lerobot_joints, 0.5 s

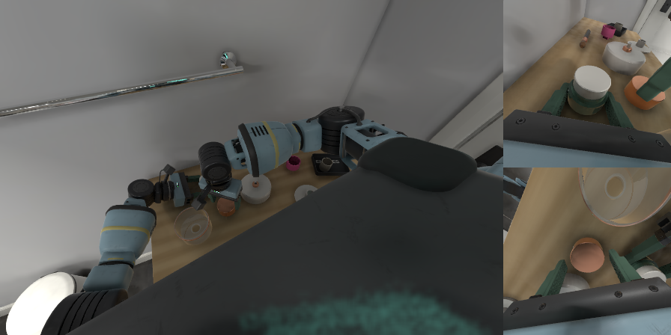R joints 86 30 -90 106 69 -85 -55, 415 -100 48, 0 -1 -100, 74 67 -1, 75. L joints 55 -3 -27 48 82 -71 90, 529 -75 14, -7 -92 -39, -100 8 0, 61. Torso joints 470. Base. Head -30 52. Camera 136 -38 582, 53 -31 -79, -50 -86 0
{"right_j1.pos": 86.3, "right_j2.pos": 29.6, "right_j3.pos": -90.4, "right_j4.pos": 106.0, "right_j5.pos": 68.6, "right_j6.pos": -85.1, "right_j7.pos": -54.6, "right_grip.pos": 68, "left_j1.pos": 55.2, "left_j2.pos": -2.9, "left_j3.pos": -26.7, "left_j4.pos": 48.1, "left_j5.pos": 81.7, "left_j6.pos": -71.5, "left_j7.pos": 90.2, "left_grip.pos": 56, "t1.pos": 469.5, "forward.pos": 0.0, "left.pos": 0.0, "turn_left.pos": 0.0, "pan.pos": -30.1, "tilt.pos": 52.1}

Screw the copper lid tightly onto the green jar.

{"right_j1.pos": 84.9, "right_j2.pos": 29.2, "right_j3.pos": -91.2, "right_j4.pos": 104.4, "right_j5.pos": 67.0, "right_j6.pos": -83.6, "right_j7.pos": -55.3, "right_grip.pos": 68, "left_j1.pos": 55.2, "left_j2.pos": -2.9, "left_j3.pos": -26.7, "left_j4.pos": 48.2, "left_j5.pos": 81.7, "left_j6.pos": -71.5, "left_j7.pos": 90.2, "left_grip.pos": 47, "t1.pos": 469.6, "forward.pos": -0.1, "left.pos": 0.0, "turn_left.pos": 0.0, "pan.pos": -30.1, "tilt.pos": 52.1}
